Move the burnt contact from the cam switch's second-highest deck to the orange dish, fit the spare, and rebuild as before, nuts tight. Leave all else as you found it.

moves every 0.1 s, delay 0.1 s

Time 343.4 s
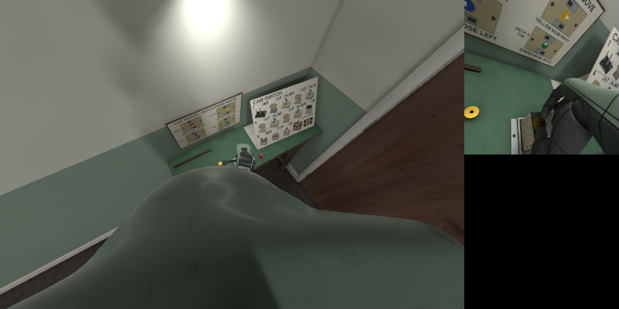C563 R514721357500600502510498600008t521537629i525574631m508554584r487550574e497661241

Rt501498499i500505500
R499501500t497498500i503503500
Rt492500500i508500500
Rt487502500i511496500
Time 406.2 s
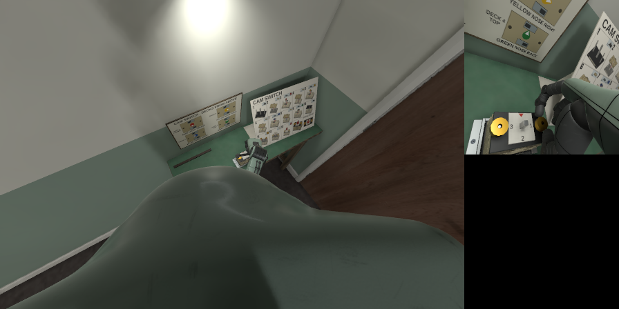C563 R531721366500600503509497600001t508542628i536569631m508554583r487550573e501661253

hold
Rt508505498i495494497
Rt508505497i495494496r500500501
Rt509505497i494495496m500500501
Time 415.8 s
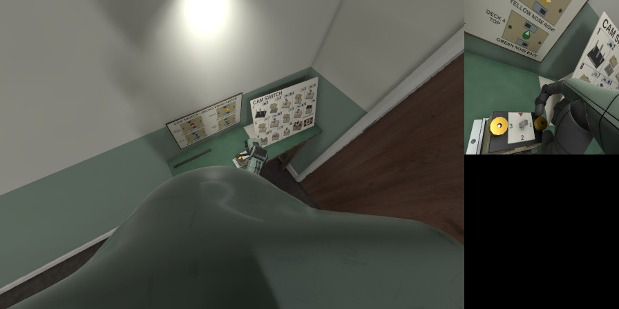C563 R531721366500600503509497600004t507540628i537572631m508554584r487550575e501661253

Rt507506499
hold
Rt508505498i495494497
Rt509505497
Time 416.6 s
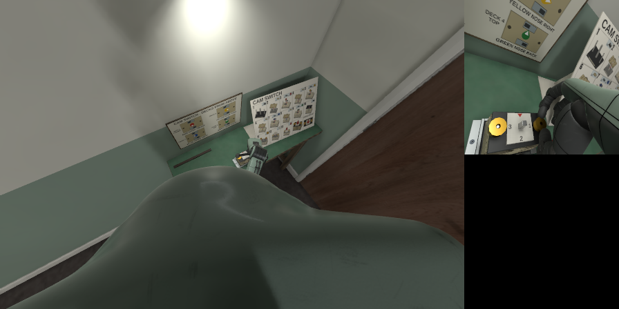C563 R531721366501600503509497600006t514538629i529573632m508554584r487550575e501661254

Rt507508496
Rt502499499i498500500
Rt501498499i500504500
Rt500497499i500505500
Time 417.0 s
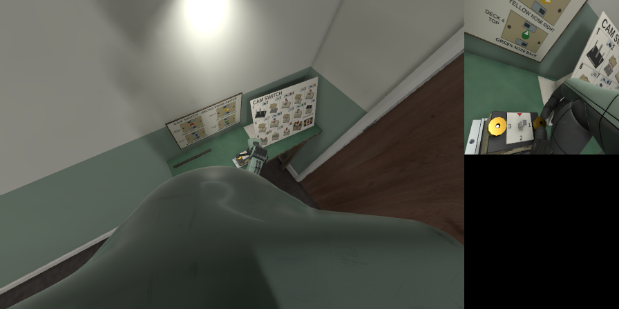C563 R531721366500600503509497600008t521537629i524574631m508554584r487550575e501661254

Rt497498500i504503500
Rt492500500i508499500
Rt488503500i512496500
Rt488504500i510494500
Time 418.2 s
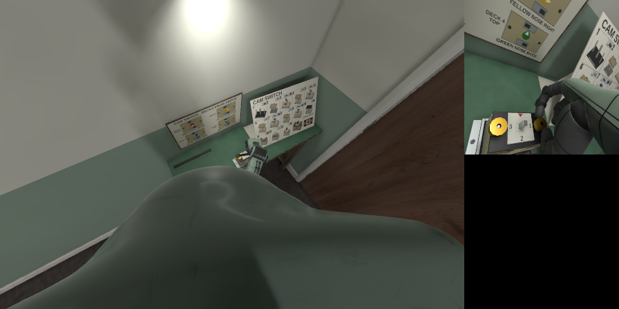C563 R531721366500600503509497600002t510541628i535570632m508554584r487550575e501661254

Rt509505497i494494496
Rt509506497i494494496
Rt508507496i495493496
Rt507507496i496493496
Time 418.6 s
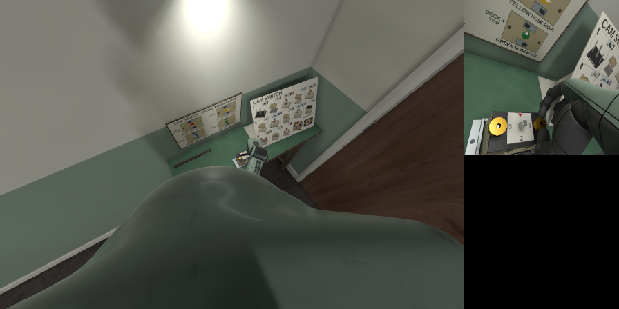C563 R531721366500600503509497600006t517538629i529573632m508554584r487550575e501661254

Rt503499499i497500499
Rt502498499i499502499
Rt501497499i500505499
Rt499498500i502503500
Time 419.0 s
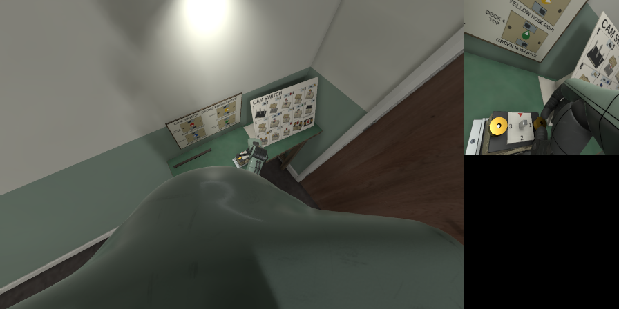C563 R531721366500600503509497600008t521537628i523575632m508554584r487550575e501661254

Rt494499500i507501500
Rt489502500i511497500
Rt487504501i511495500
Rt491505501i507494500
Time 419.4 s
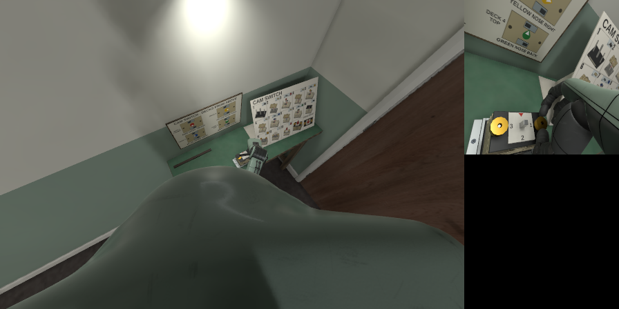C563 R531721366500600503509497600011t515535627i531577631m508554584r487550575e501661253

Rt499506500i501493499
Rt505508498i496491497
Rt507509498i494491497
Rt506505499i495494498
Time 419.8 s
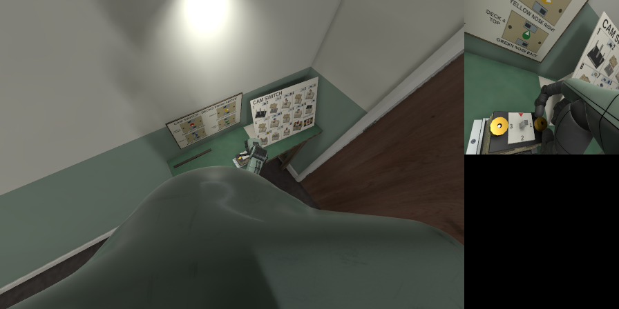C563 R531721366500600503509497600000t509542628i536569631m508554584r487550575e501661253

Rt507505498
Rt508505497i496494496
Rt508505497i495494496
Rt509505497i494495496
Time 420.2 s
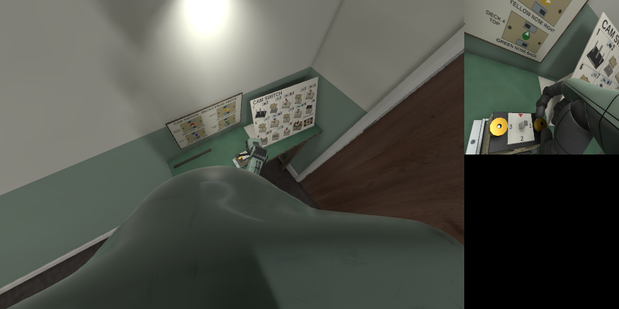C563 R531721366501600503509497600002t511541629i534570632m508554584r487550575e501661254

Rt509506496i494494496
Rt509506496i495494496
Rt508507496i497493496
Ri498493496
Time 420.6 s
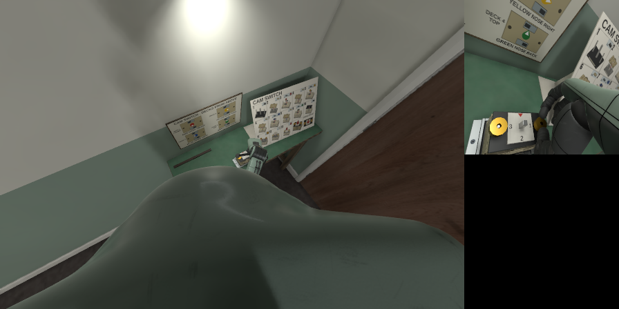C563 R531721366500600503509497600006t517538628i527573632m508554584r487550575e501661254

Rt502499499i498501499
Rt502498499i500504499
Rt500497500i501504500
Rt496498500i504502500
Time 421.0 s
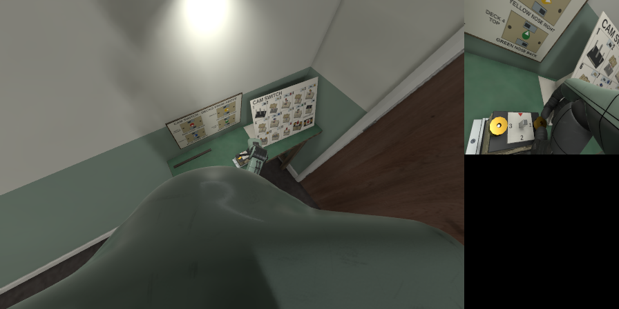C563 R531721366500600503509497600009t521537628i524576631m508554584r487550575e501661253

Rt490500500i509499500
Rt487503500i512496500
Rt489504500i510495500
Rt496506500i503494500
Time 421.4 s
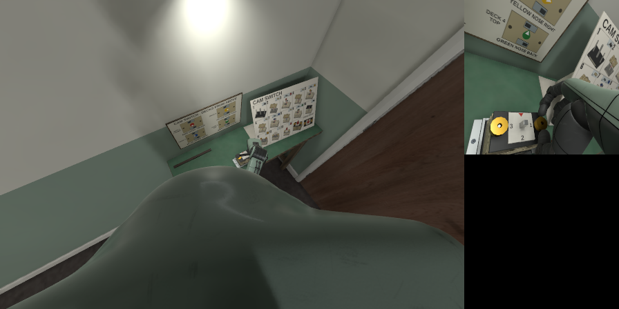C563 R531721366500600503509497600010t512536628i533576631m508554584r487550575e501661253

Rt503508499i497492498
Rt507510498i494490497
Rt507506498
Rt507505498i496494497
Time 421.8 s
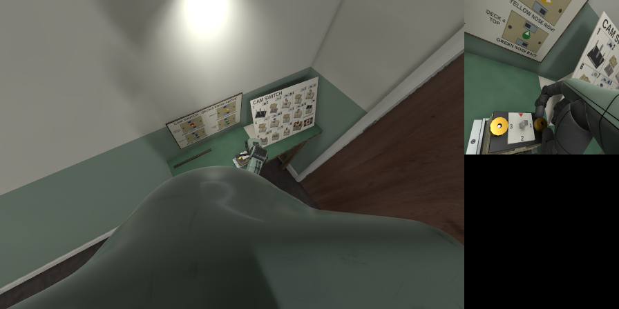C563 R531721366500600503509497600000t509542628i535569631m508554584r487550575e501661253

Rt508505498i496494497
Rt508505497i495495496
Rt509505497i494495496
Rt509505497i494495496
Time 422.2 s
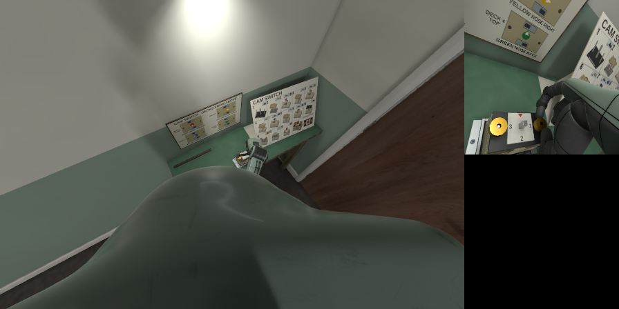C563 R531721366500600503509497600002t511541628i533570632m508554584r487550575e501661254

Rt510506497i495494496
Ri496493496
Rt508507496
Rt503499499i498500499
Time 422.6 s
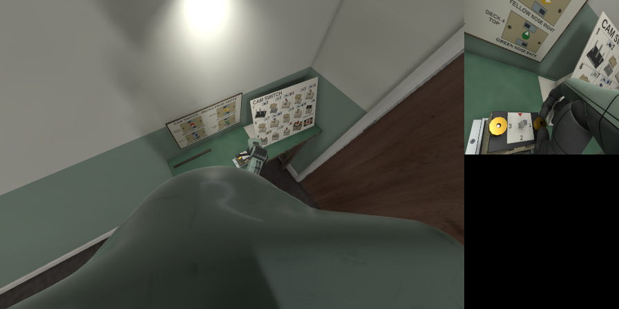C563 R531721366500600503509497600007t518538629i526573632m508554584r487550575e501661254

Rt502498499i499503500
Rt501497500i500505500
Rt499498500i503503500
Rt493500500i508500500
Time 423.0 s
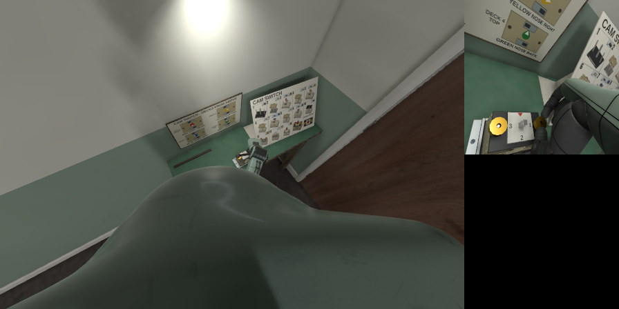C563 R531721366500600503509497600011t521536628i524577631m508554584r487550575e501661253

Rt488502500i511496500
Rt487504500i511494500
Rt493505500i506494500
R500500500t500507499i500493498
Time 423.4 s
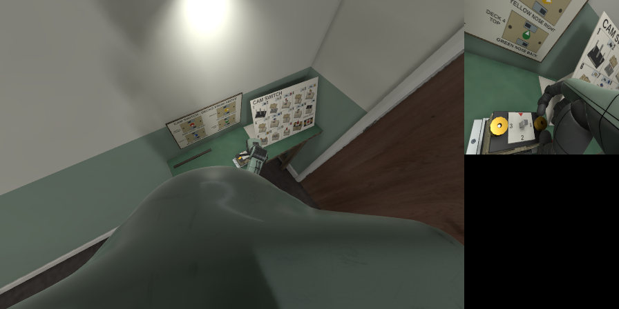C563 R531721366500600503509497600008t509537628i535574632m508554584r487550575e501661253

Rt506509498i495491497
Rt507509498i494491497
Rt507505499i495494498
hold
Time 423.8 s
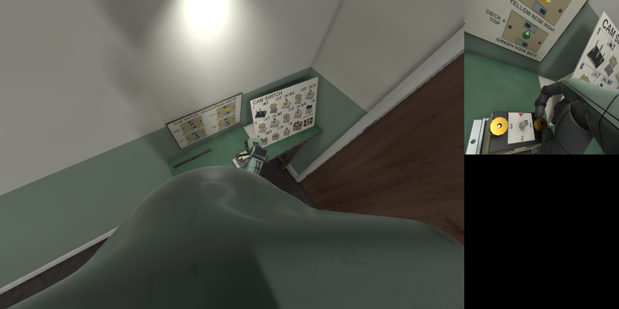C563 R531721366500600503509497600000t509542628i536569631m508554584r487550575e501661253

Ri496494496
Rt507505497i496494496
Rt507505497
Rt507506497i496494496
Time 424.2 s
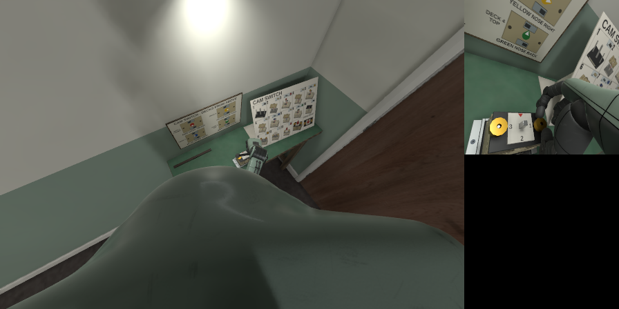C563 R531721366501600503509497600002t510541629i534570632m508554584r487550575e501661254

Rt507506497
Rt507506497
hold
Rt500498499i500501499
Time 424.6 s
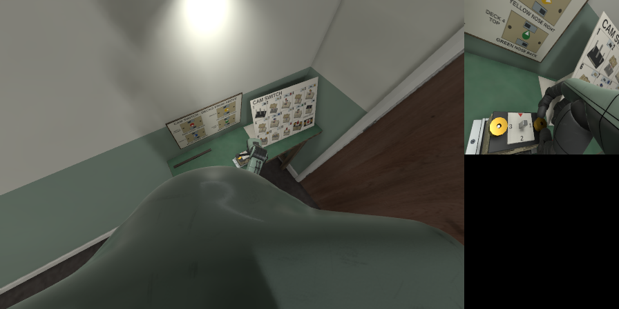C563 R531721366500600503509497600004t513539628i531572632m508554584r487550575e501661254

Rt499497499i502504499
Rt498497500
Rt497499500i503501500
Rt495501500i504499500
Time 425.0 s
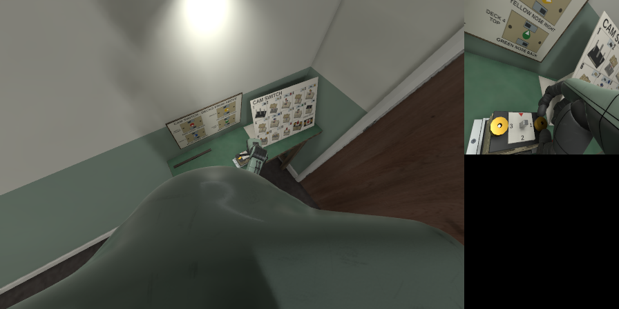C563 R531721366500600503509497600009t512537627i533575631m508554584r487550575e501661253

Rt495502500i505497500
Rt497503500i503497500
Rt500505500i499495500
Rt505508499i496492498
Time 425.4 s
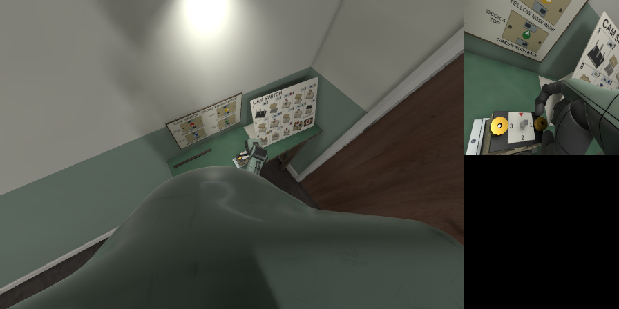C563 R531721366500600503509497600006t507538628i538573631m508554584r487550575e501661253

Rt507509498i494491497
Rt507506499
hold
hold
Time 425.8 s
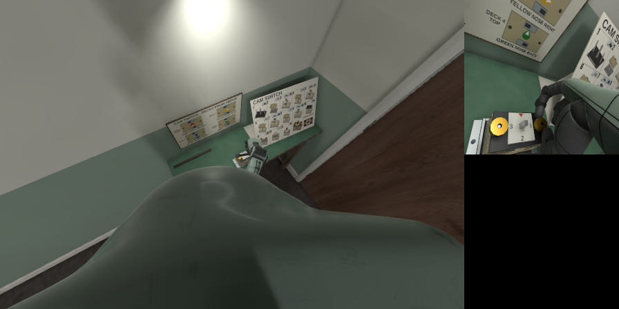C563 R531721366500600503509497600000t509542628i535570632m508554584r487550575e501661253

hold
Ri496493496
Rt506506497
hold
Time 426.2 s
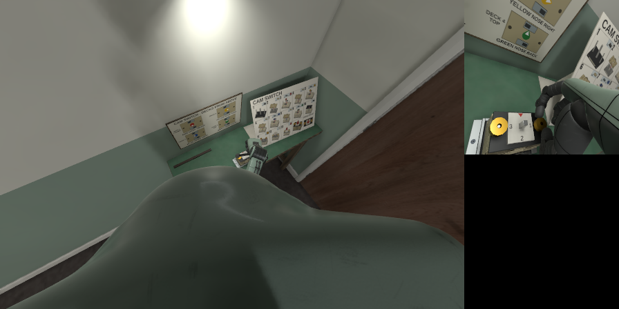C563 R531721366501600503509497600001t510542629i535570632m508554584r487550575e501661254

hold
hold
Rt504507497
Rt500503498i499497497
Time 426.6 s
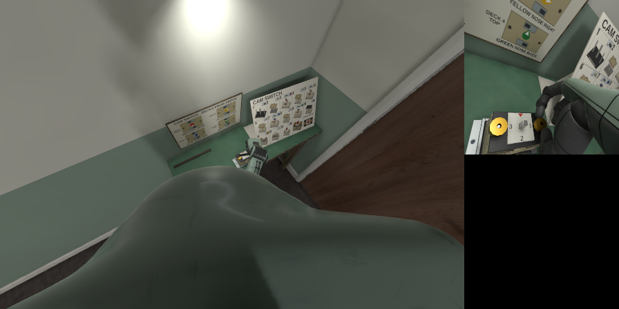C563 R531721366500600503509497600002t511541629i534570632m508554584r487550575e501661254

Rt497498499i502501499
Rt497497499i503503499
Rt501496500i500505500
Rt507496500i494506500
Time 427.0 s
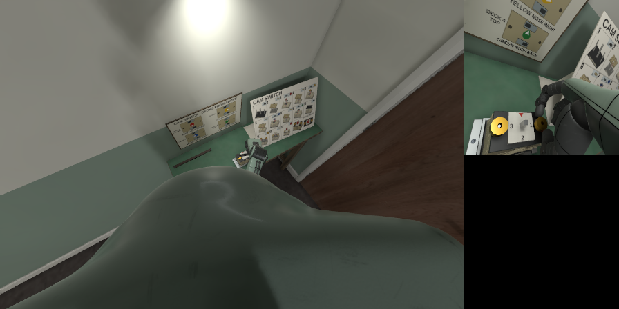C563 R531721366500600503509497600005t508539627i537572631m508554584r487550575e501661253

Rt511496500i489505500
Rt511497500i490503500
Rt499500501i501500500m500500501
Rt503498501i497502499m500499505r500499504
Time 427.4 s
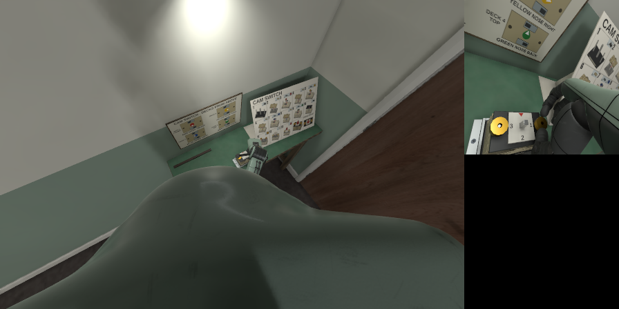C563 R531721366500600503509497600012t520535627i526578631m508554584r487550575e501661253

Rt503498501r500499505
Rt505501501i496498500
Rt502505500i499495500
hold
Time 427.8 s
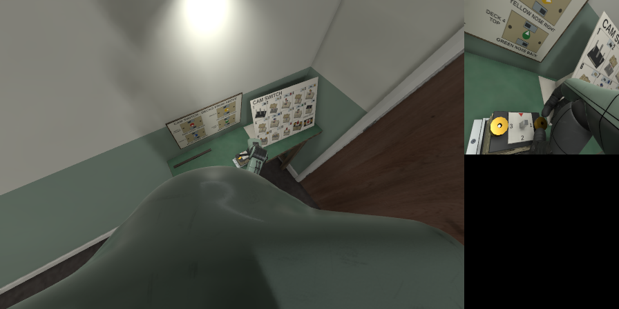C563 R531721366500600503509497600012t522535629i524578631m508553589r487549580e501661253

Rt500499500i500495500
Rt500499499i500499499
Rt500502498i500497498m500500498r500500498
Rt500505497i501495497m500499496r500500496
Rt501505498
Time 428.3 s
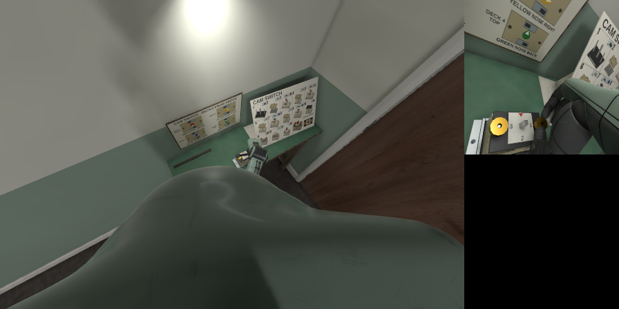C563 R531721366500600503509497600008t522536628i524574630m508553588r487549579e501661253

Rt501506498i501494498m500500496r500500496
Rm500500496r500500497
Rm500500496r500500497
Rm500500496r500501497
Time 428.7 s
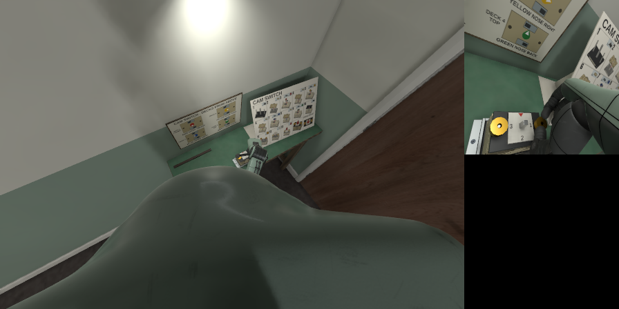C563 R531721366500600503509497600007t522537628i524574630m508552583r487549574e501661253

Rm500500496r500501497
hold
Rm500501497r500501497
hold
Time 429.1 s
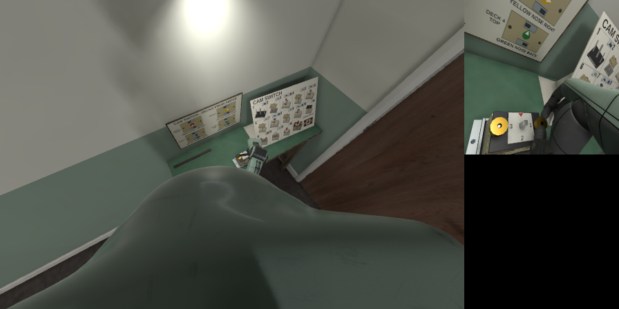C563 R531721366500600503509497600007t522537628i524574630m508552578r487550571e501661253

hold
Rm500501499r500501498
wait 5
Rt501504498i501497498m500500501r500500501
Rt500498500i500504500m500500503r500499502
Rt499497500i502505500m500500504r500499503
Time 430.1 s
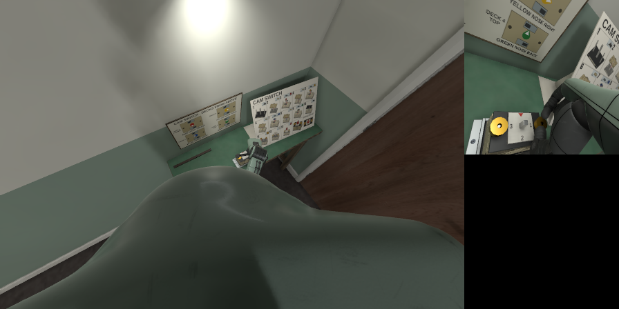C563 R531721366500600503509497600008t523537628i524574630m508554576r486551567e501661253

Rt494498500i505503500r500499503
Rt489501500i510499500m500500502r500500503
Rt487503500i512495500m500500502r500500502
Rt491504500i508494500r500500502
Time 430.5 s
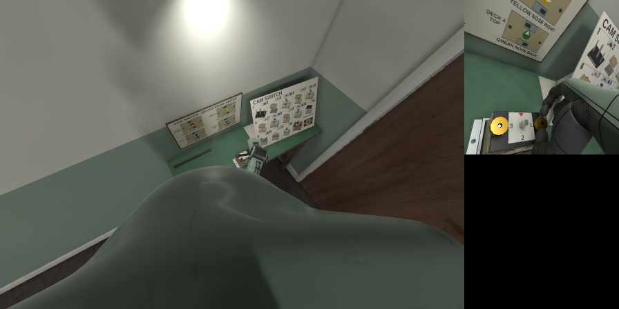C563 R531721366500600503509497600012t516535628i530578630m508554580r487550571e501661253

Rt498506499i502493499m500500502
Rt504509499i496492498
Rt506510498i494491497
Rt506506499m500500501r500500501
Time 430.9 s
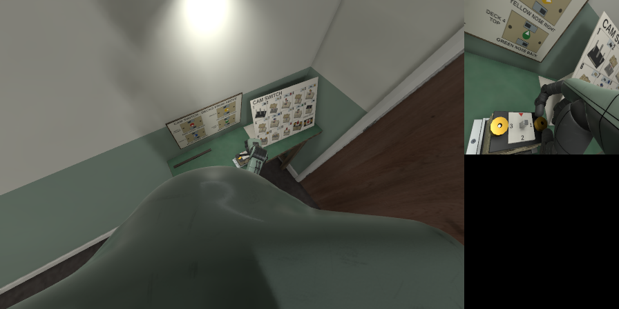C563 R531721366500600503509497600001t510542627i536569629m508554582r487550573e501661253

Rt507505498i496494497
Rt508505498i495494497
Rt508505497i494495496
Rt509505497i494495496
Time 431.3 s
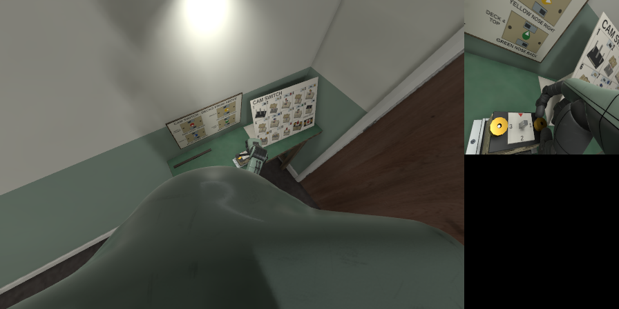C563 R531721366500600503509497600003t512541629i534570631m508554583r486550574e501661254

Rt509506497i495494496m500500501
Rt509506497i496494496
Ri496493496
Rt506507496
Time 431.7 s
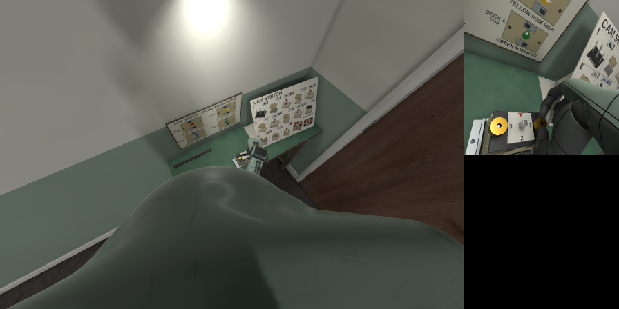C563 R531721366500600503509497600006t519538629i528573631m508554584r486550574e501661254

Rt502499499i498501499
Rt502498499i500504499
Rt501497500i501505500
Rt497498500i504503500
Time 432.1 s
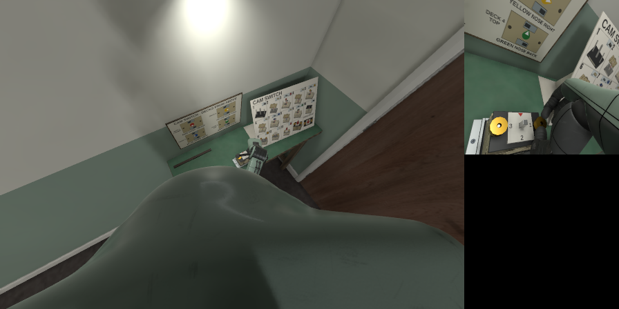C563 R531721366500600503509497600009t522536628i524575630m508554584r486550574e501661253

Rt491500500i508500500
Rt487502500i511496500
Rt488504500i510495500
Rt495505500i505494500r500499501
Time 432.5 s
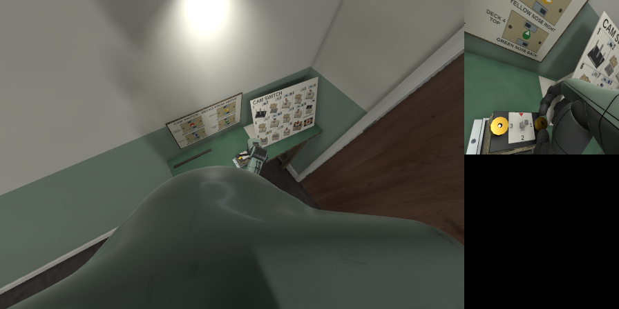C563 R531721366500600503509497600011t514535628i533577630m508554584r486550574e501661253

Rt502508499i499492498
Rt506510498i494491497
Rt507507499i494493498
hold
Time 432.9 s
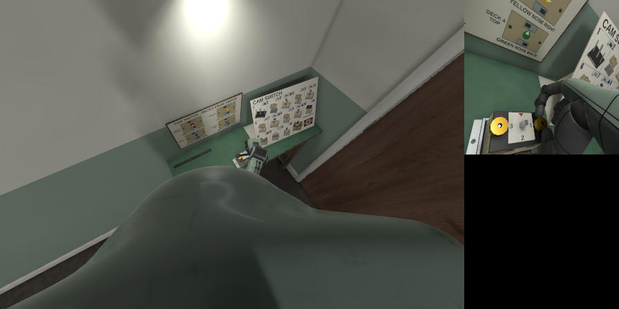C563 R531721366500600503509497600001t510542628i536569630m508554584r487549574e501661253

Rt507505498i496494497
Rt508505497i496494496
Rt509505497i495494496
Rt509506497i494495496
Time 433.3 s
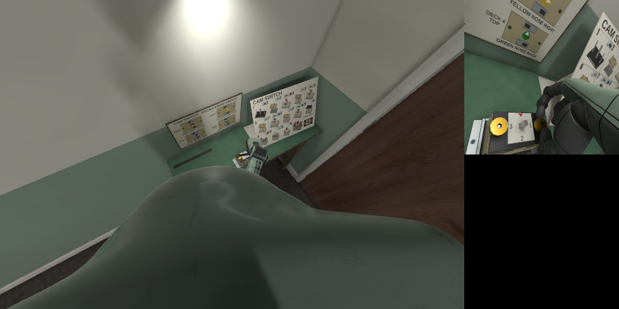C563 R531721366501600503509497600003t512540629i533571631m508554584r487549574e501661253

Rt509506496i495494496
Rt508507496i495494496
Rt507507496
Rt504499499i498500499
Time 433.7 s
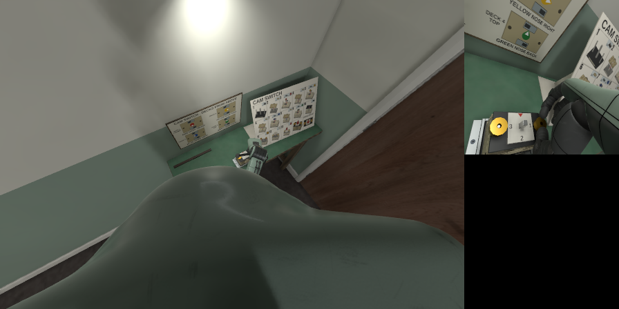C563 R531721366500600503509497600007t519538629i526574631m508554584r487549574e501661254

Rt502498499i499503499
Rt501497500i500505500
Rt499498500i502504500
Rt494500500i507501500
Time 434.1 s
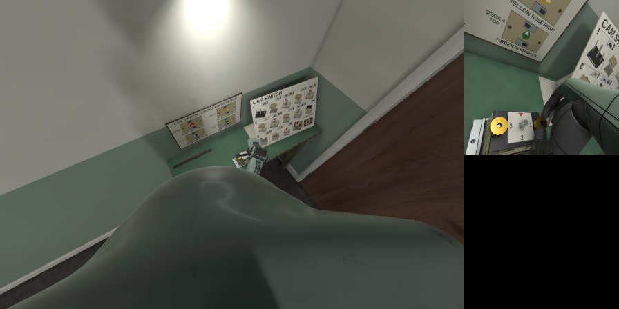C563 R531721366500600503509497600011t522536628i524577630m508554584r487549574e501661253

Rt488502500i511497500
Rt487504500i512495500
Rt492504500i507494500
Rt499506500i500493499
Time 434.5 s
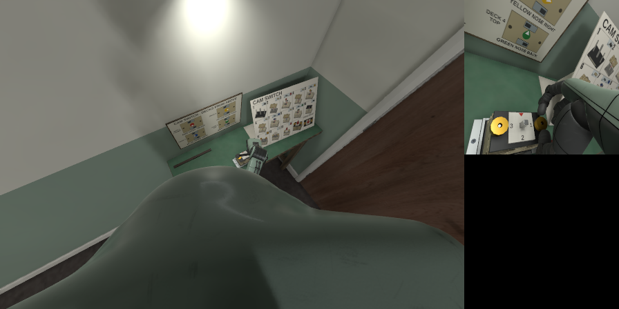C563 R531721366500600503509497600009t511537628i535576630m508554584r487549574e501661253

Rt505509499i495491498
Rt506510498i494491497
Rt507506498i496494497
Ri496494497
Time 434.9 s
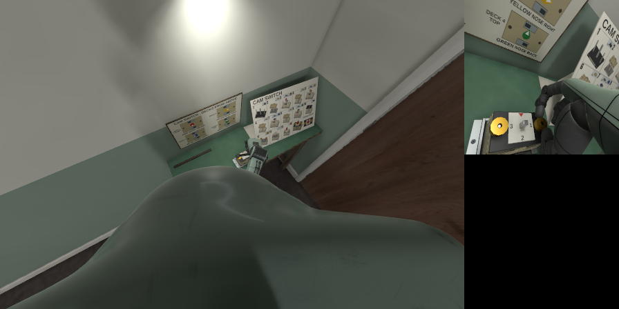C563 R531721366500600503509497600001t510542629i535569630m508554584r487549574e501661253

Rt508505497i495495496
Rt509505497i495495496
Rt509505497i494495496
R500501500t509506496i494494496
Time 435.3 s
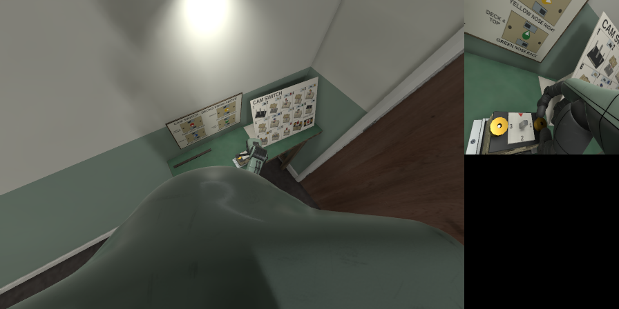C563 R531721366500600503509497600004t513540629i533572631m508554584r487549574e501661253

Rt509506496
Rt508507496i496493496
hold
Rt503499499i499501499
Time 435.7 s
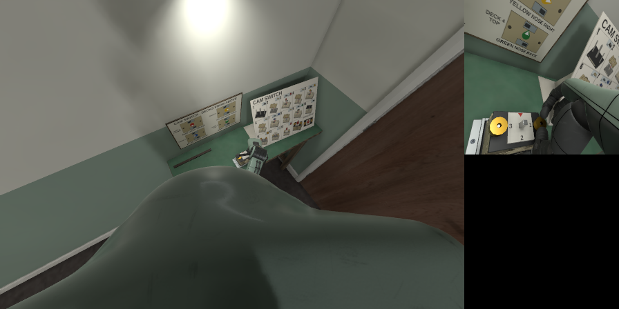C563 R531721366500600503509497600007t520537629i525574631m508554584r487549574e501661254

Rt501498499i500504500
Rt500498500i501504500
Rt496499500i505502500
Rt490500500i509499500
